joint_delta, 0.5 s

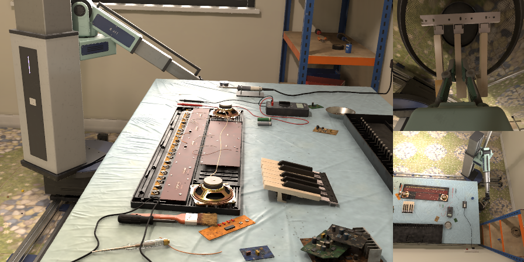R joints 46 57 164 164 -2 -59 140, 500 -469 332, -4 0 -100, -7 -100 0, 12. Torso joints 503. Base. Camera -1485 -1843 1228, 76 56 -34, 60 -80 2

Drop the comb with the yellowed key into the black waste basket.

R500462519519499538502488 B500500500
